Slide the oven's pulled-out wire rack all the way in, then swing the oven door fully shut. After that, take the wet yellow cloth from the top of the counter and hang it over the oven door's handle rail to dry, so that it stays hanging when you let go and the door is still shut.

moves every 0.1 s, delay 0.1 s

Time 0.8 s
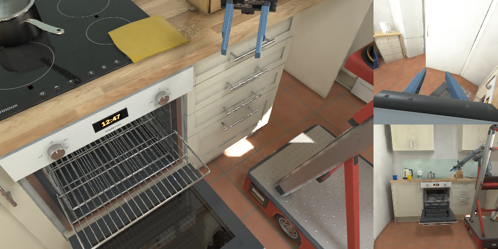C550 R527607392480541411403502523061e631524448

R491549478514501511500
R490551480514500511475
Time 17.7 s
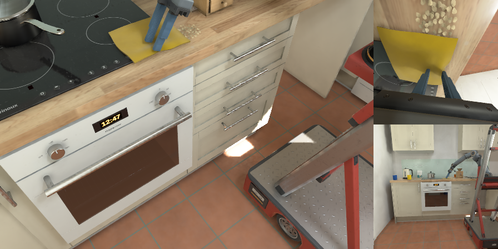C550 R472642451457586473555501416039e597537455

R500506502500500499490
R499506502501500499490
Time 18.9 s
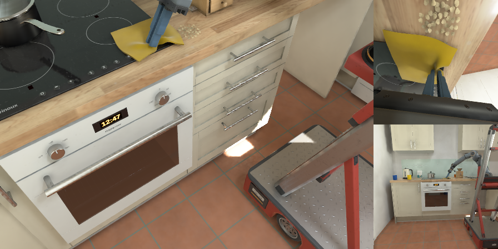C550 R471641452458586472554500416009e596538455

hold
hold
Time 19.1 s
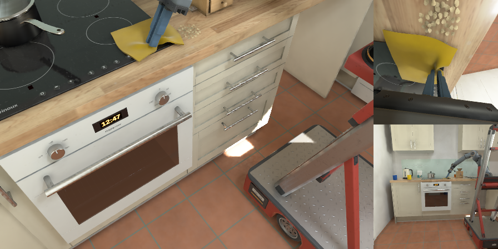C550 R471641452458586472554500416009e596538455

R500497501
R499487502
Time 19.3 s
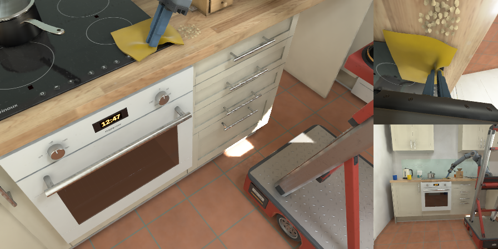C550 R471641452458586472554500416009e596538455

R498474502501499500500
R498463502
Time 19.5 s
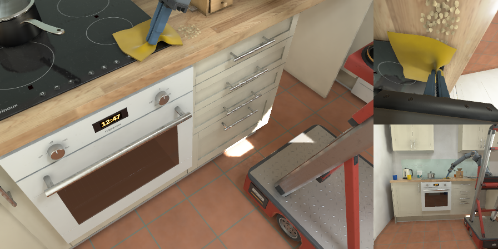C550 R471639453458586472554500416005e597538455

R498458501
R498459497501500500500
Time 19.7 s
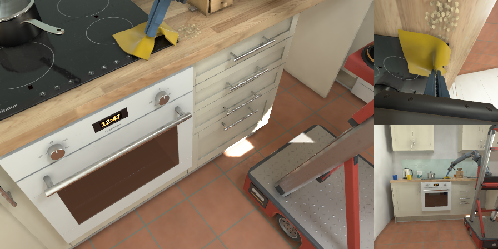C550 R470631453458586473555500416005e599536455

R498462488502499501490
R497467479503499502500
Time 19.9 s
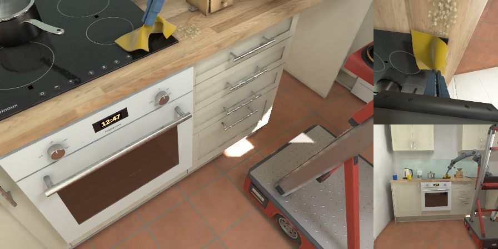C550 R470622453458587473555501416005e601535454

R497475468505499504500
R498483458506499505500
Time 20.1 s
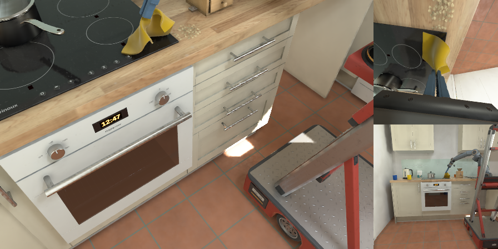C550 R469614448457587475556504417005e603534452

R499488453506499505500
R499493453507499505500
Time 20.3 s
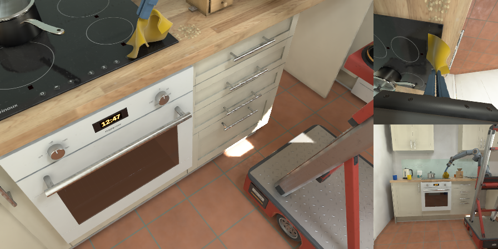C550 R469610439454586479556510418004e605532448

R499497453507499506500
R498499452507499506500
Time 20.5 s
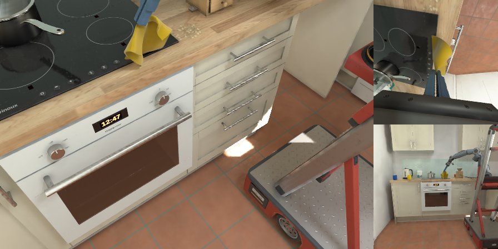C550 R469609429451586483556516419004e607531444

R496506454508499506500
R493515457509499507500
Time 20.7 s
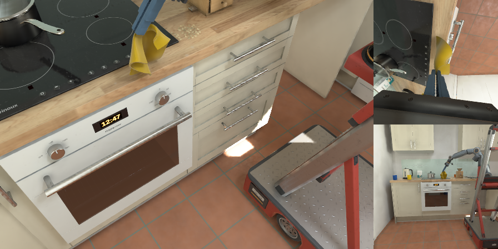C550 R468609418447584488556523420004e608531440

R490525464510499508500
R488533471510499508500
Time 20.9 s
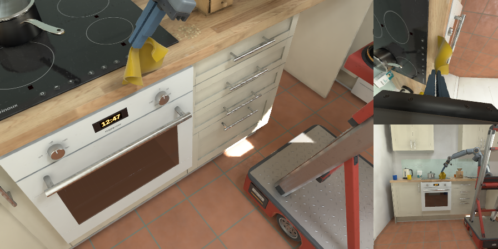C550 R467612409444582494555531422004e607532436

R487540480509499507500
R487543487509500507500
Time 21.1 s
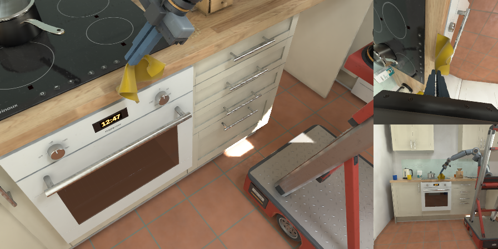C550 R464619402439579500553540426004e604534432

R487545491509500507500
R487543493509500507500
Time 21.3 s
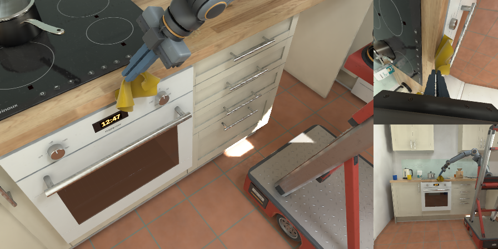C550 R461629400435576505551548429004e599537428

R489535495507500506500
R492525496505500504500
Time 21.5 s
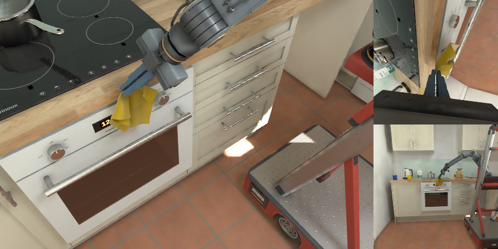C550 R458639398432572510548555432004e594541424

R496512498
R498503500501500501500
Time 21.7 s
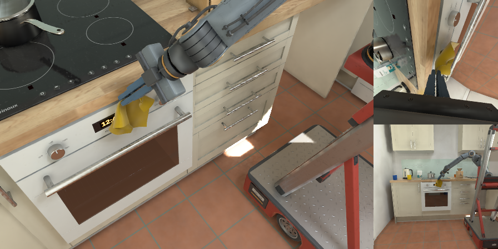C550 R456644397430570513547559434004e591544422

R500498501
hold
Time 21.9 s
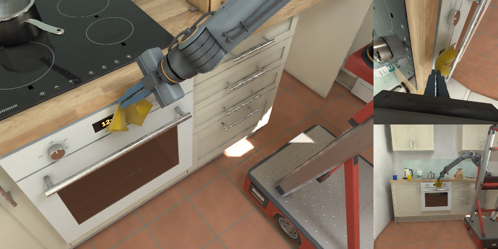C550 R455645397429569513546560435004e591544421

hold
hold
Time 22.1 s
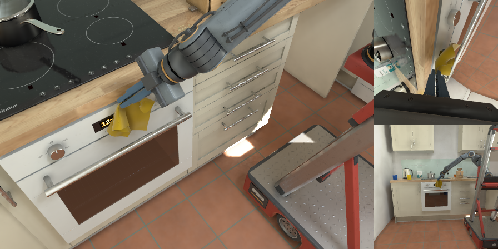C550 R455645397429569513546560435004e591544421

R500499501
hold
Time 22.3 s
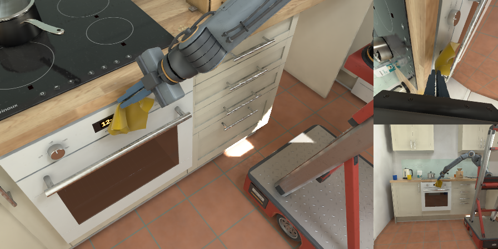C550 R455645397429569513546560435004e591544421

R500500501
hold
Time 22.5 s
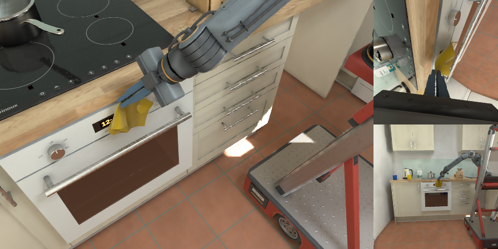C550 R455645397429569513546560435004e591544422

hold
hold
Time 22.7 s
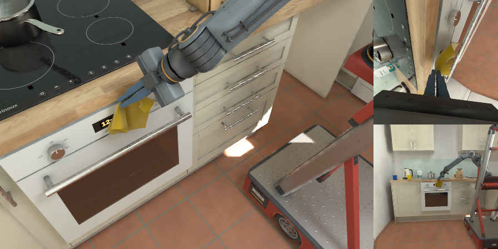C550 R455645397429569513546560435004e591544422

hold
hold
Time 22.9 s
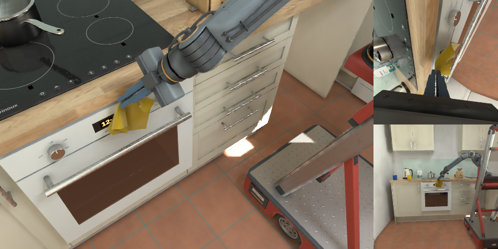C550 R455645397429569513546560435004e591544422

hold
hold
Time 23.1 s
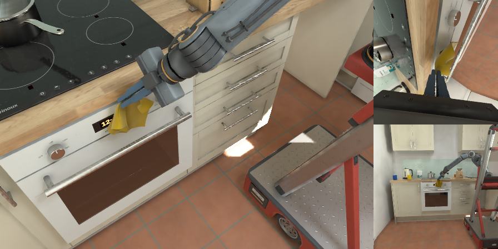C550 R455645397429569513546560435004e591544422

hold
hold
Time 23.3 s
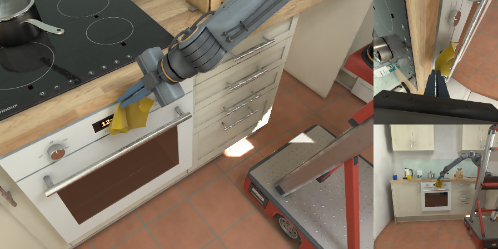C550 R455645397429569513546560435004e591544422

hold
hold
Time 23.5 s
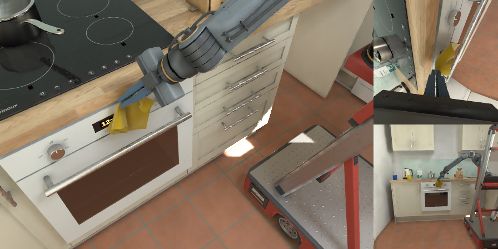C550 R455645397429569513546560435004e591544422

hold
hold
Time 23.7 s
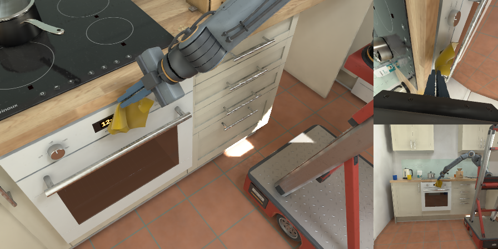C550 R455645397429569513546560435004e591544422

hold
hold
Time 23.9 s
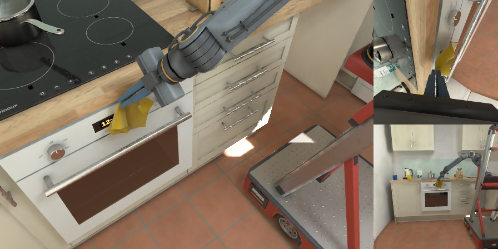C550 R455645397429569513546560435004e591544422

hold
hold
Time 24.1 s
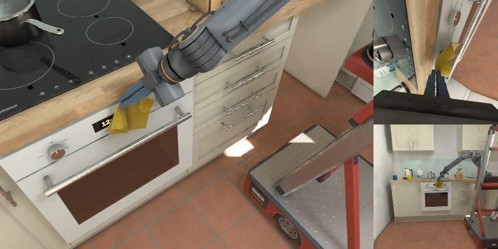C550 R455645397429569513546560435004e591544422

hold
hold
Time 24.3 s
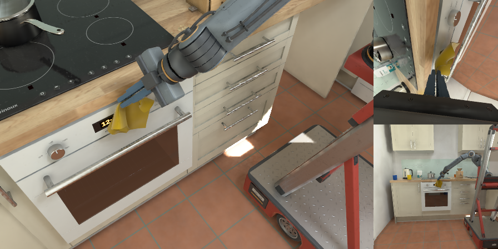C550 R455645397429569513546560435004e591544422

hold
R498506502502500501500
